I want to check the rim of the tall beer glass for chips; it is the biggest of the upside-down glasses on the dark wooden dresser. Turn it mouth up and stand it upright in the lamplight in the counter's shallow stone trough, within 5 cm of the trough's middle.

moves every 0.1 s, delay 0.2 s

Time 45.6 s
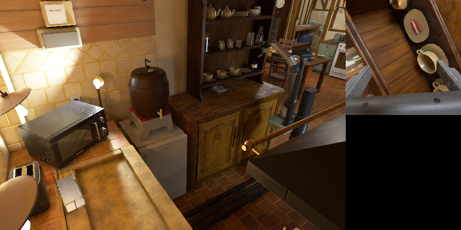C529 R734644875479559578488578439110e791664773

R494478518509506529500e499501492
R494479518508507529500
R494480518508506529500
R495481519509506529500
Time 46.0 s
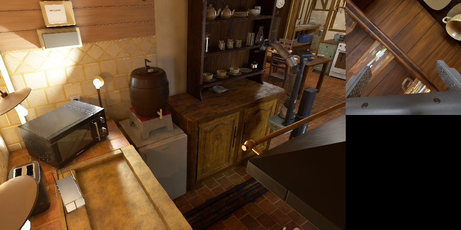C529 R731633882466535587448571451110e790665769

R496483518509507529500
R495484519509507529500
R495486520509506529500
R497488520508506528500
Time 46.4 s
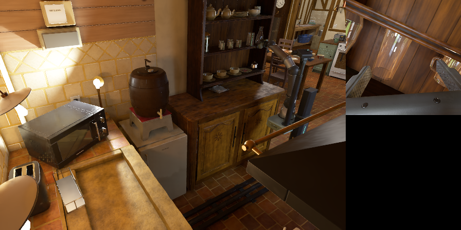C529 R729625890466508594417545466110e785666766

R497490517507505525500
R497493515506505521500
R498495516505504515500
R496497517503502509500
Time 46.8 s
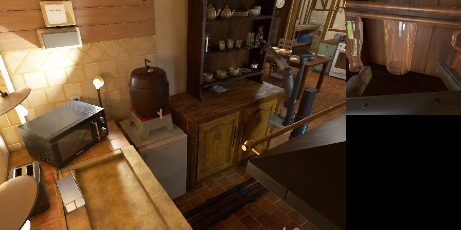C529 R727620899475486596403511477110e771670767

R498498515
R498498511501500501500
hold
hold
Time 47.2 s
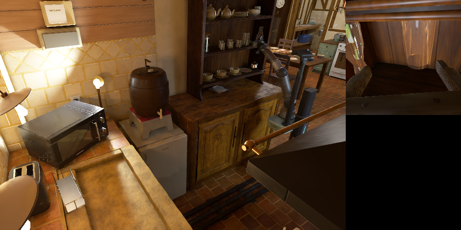C529 R726619905480480596402500480110e761673772

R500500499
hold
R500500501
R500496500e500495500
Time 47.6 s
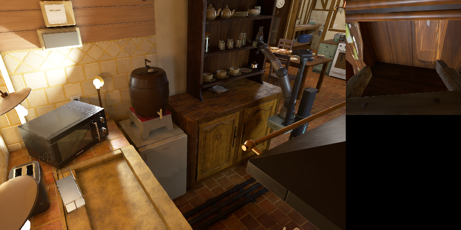C529 R726618906480479596402500480110e761674774

R500489500e500488500
R500481500e500482501
R500476500e500479503
R500475500e501479503
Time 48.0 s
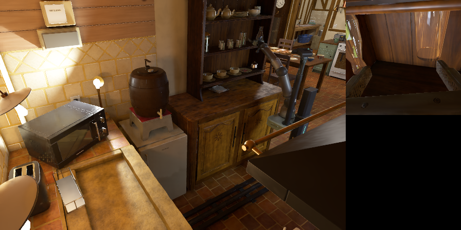C529 R726615906480479596402500480110e761671774

R500478500e500480501
R500480500e500480500
R500480500e500480500
R500481500e500480499
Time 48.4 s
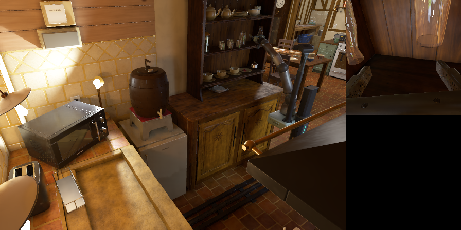C529 R726604906480479596402500480110e761662775

R500481500e500480499
R500484500e500480498
R500490500e499484497
hold
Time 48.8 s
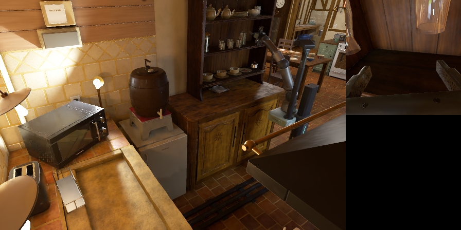C529 R726596906480479596402500480110e761653775

hold
hold
hold
hold
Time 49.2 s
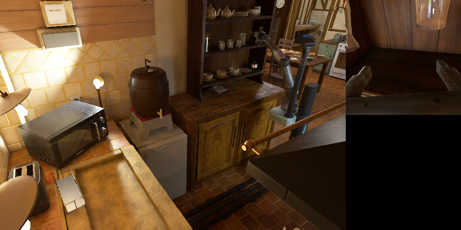C529 R726594906480479596402500480110e761649774

R492505502497498499500
R484512505494496498500
R477517511491495497500
R474520515489493497500
R474521519488492497500
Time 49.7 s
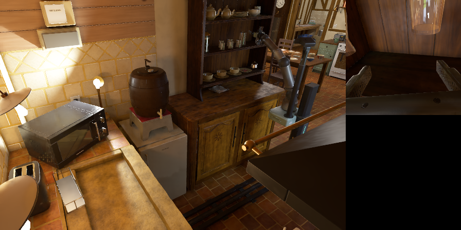C529 R722597907477484596403500477110e762649775

R477519521488492496500
R479515524490494497500
R482512528493495498500
R483510531496497499500
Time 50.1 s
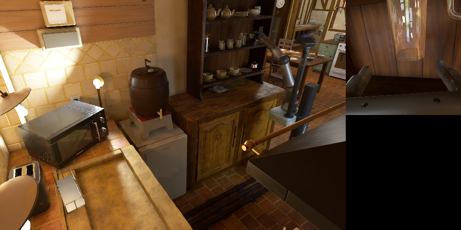C529 R710606917466504594406501466110e763649792

R486507532
R488505527
R492502521
R495501514
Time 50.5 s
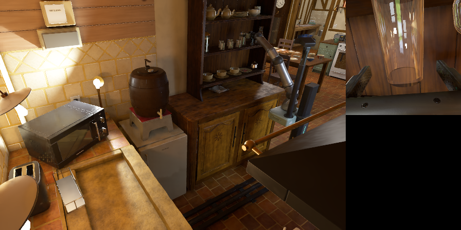C529 R703610928463509592407500463110e759654806

R497501509
R498500504
hold
hold
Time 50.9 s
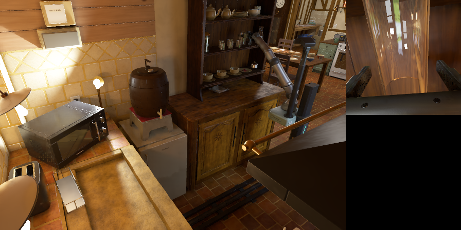C529 R701611935463509592407500463110e758660817

hold
hold
R500499500500500500460
R500499500500500500460
R500500500500500500460
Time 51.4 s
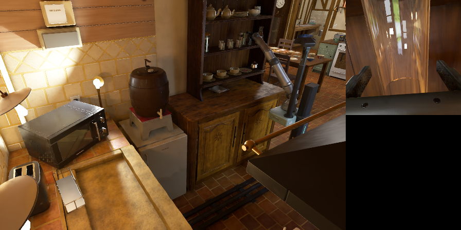C529 R700611935463509592407500463110e758660818

R500500500500500500460
R501500499500500500490
R505498495500500500490
R510495489500500500490
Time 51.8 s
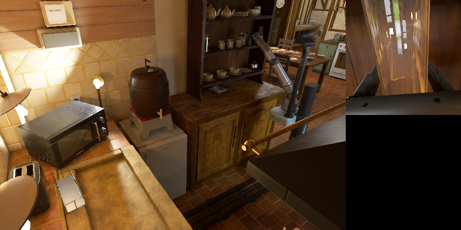C529 R700611935463509592407500462072e758660818

R516493481
R520495477
R519498479
R515500485
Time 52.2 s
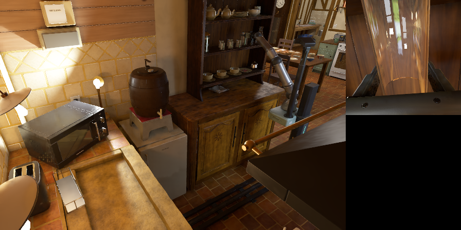C529 R705609930462509592407500462072e760655810

R509502491
R506503494
R503502496
R502501498
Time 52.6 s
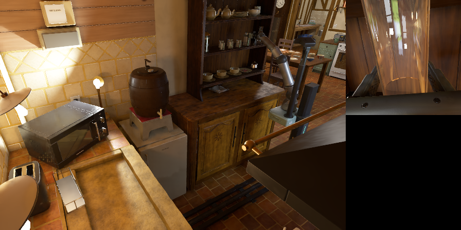C529 R711610924463509592407500462072e766649798

R500501499
R500501500500500500538
hold
hold
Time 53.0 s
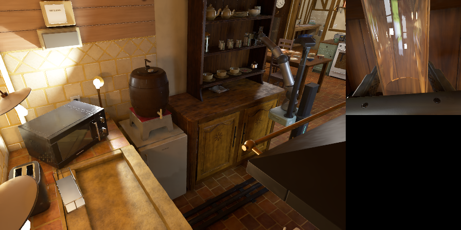C529 R712611923463509592407500462072e767648796

hold
hold
R501500500503503501500e491502493
R501500500507506502500
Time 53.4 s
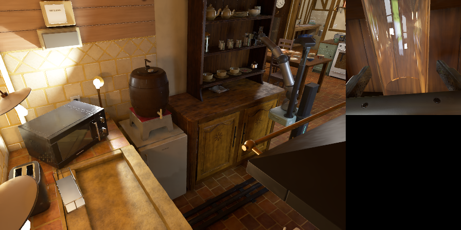C529 R712611923463509592407500462110e767648796

R499502499510507502500
R502504501511508502500
R502506503512509503500
R500507503512508503500
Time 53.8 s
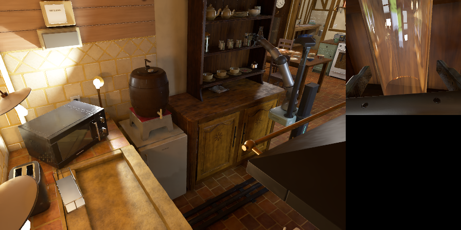C529 R712611923470497595404501470110e762649791

R500507503509507502500
R501506503506505502500
R500504502504503501500
hold
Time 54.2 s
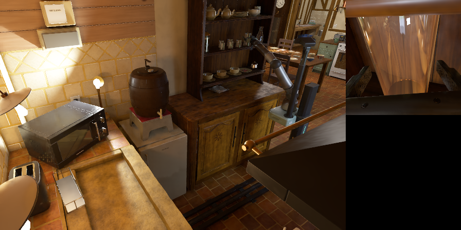C529 R713614924482482597402501481110e749657787

hold
hold
R500500500500500500460
R500500500500500500460
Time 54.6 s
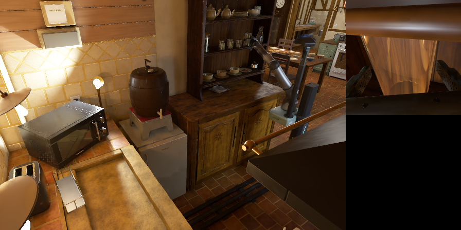C529 R713615925483479596401501483110e745659787

R500500500500500500460
R500500500500500500460
R500500500499500500490
R500500500499500500490
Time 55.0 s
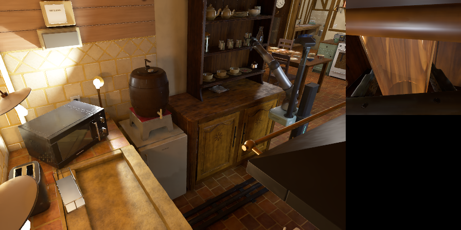C529 R713615925483479596401501483075e745659787

R500500500500500500490
R500495500
R501490499
R502487498
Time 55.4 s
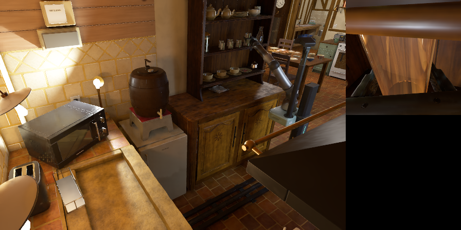C529 R713614925483480597401501483074e745659787

R502487497
R501491498
hold
R500498500
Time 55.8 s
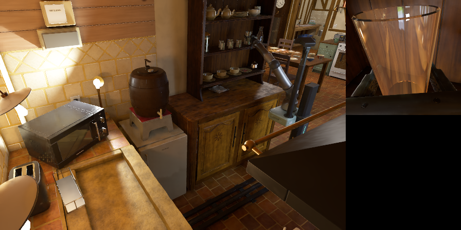C529 R713610924483480597401501483074e746658788

hold
R501499498
R506500491499500500500
R511500483497502500500
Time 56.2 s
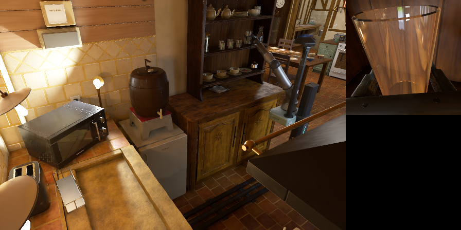C529 R713609924483480596401501483074e747658788

R518501473493505500500
R522503466489507500500
R526502463487509500500
R527502463486509500500
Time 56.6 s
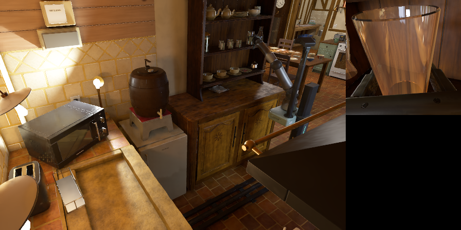C529 R719610915488487598401500488074e748657780

R526504463486509500500
R526503463486509500500
R522502466488508500500
R518502473490507498500
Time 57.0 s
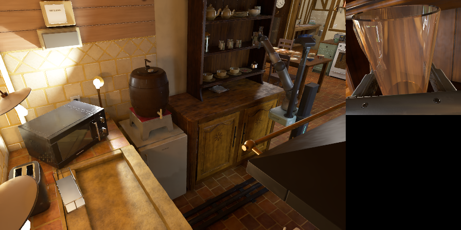C529 R731612898500508600400499501074e751656768

R511501484493502486500
R504500495495496472500
R500500500496492460500
R500499500495490452500
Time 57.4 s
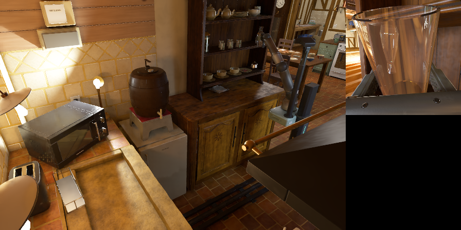C529 R738612889508520598401514505074e753655762

R500499499495490449500
R500499500495490449500
R499500500495489449500
R500500500495489449500
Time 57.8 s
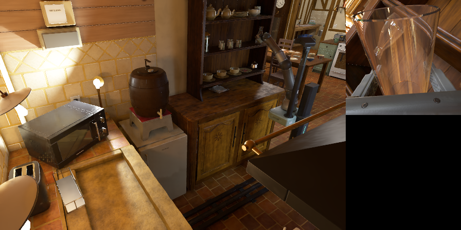C529 R738612889509520598437577490074e761651762

R501500500496489449500
R500499500496489449500
R500499500495490449500
R500499500495490449500
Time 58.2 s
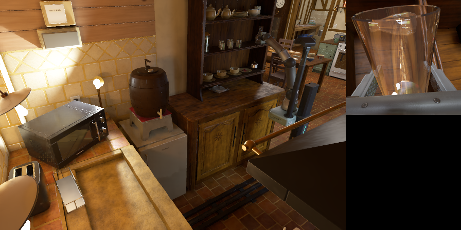C529 R738612889508520598513597479074e770647763

R499500500495489449500
R500500499496489450500
R500500500496491454500
R500499500496492461500
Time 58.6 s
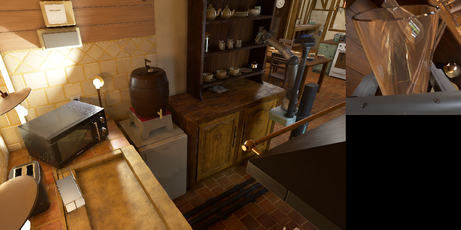C529 R737612889508520598580557481074e778643766

R500499500497494471500
R501499499498496480500
R499500500499498490500
R500500500500499497500
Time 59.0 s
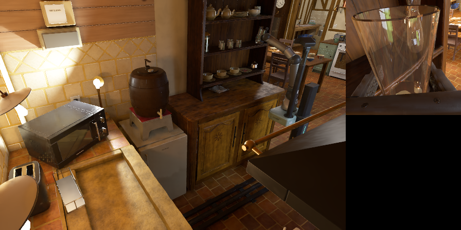C529 R738612889509520598599507490074e784641769

R501499500
hold
hold
B500501501
